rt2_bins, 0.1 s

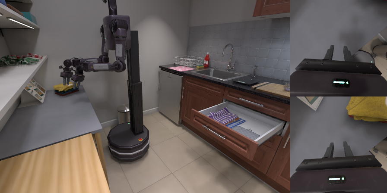R 551 -171 947, 28 -5 -96, -66 -73 -15, 32. L 468 -11 944, 34 -18 -92, -71 -69 -13, 32. Base. Camera 450 1373 1356, -41 -82 -39, -89 46 -2

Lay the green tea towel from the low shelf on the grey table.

0 129 128 135 125 124 138 182 132 138 134 127 126 135 175 128 128 128
